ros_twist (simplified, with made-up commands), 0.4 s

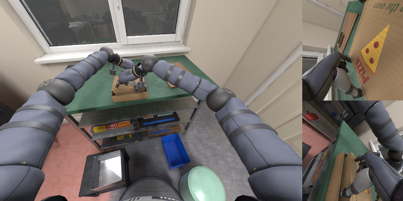R 584 138 78, 28 15 -95, 7 98 17, 68, tips 19 -9 123, 14 106 123, 6 43 75, -10 40 66, -21 39 59. L 784 149 52, 46 8 -88, -18 98 0, 63, tips 16 8 123, 16 -97 126, 6 -44 74, -10 -40 66, -22 -39 60. Base. Head 0 46. Camera 130 -1 444, 70 0 -72, 0 -100 0

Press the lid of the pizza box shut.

right_twist: {linear: {x: -0.031, y: -0.003, z: -0.020}, angular: {x: -0.49, y: -0.10, z: -0.02}}
right_gripper: {position: 0.067}
right_thumb: {thumb_x: 0.000, thumb_y: -0.001, thumb_z: 0.000}
right_index: {index_x: 0.002, index_y: -0.001, index_z: 0.001}
right_middle: {middle_x: 0.000, middle_y: 0.000, middle_z: 0.000}
right_ring: {ring_x: 0.000, ring_y: 0.000, ring_z: 0.000}
right_little: {little_x: 0.000, little_y: 0.000, little_z: 0.000}
left_twist: {linear: {x: 0.000, y: 0.000, z: 0.000}, angular: {x: 0.00, y: 0.00, z: 0.00}}
left_gripper: {position: 0.065}
left_thumb: {thumb_x: 0.000, thumb_y: 0.000, thumb_z: 0.000}
left_index: {index_x: 0.000, index_y: 0.000, index_z: 0.000}
left_middle: {middle_x: 0.000, middle_y: 0.000, middle_z: 0.000}
left_ring: {ring_x: 0.000, ring_y: 0.000, ring_z: 0.000}
left_little: {little_x: 0.000, little_y: 0.000, little_z: 0.000}
cmd_vel: {linear: {x: 0.000, y: 0.000}, angular: {z: 0.000}}
head: {pan: 0.00, tilt: 0.00}
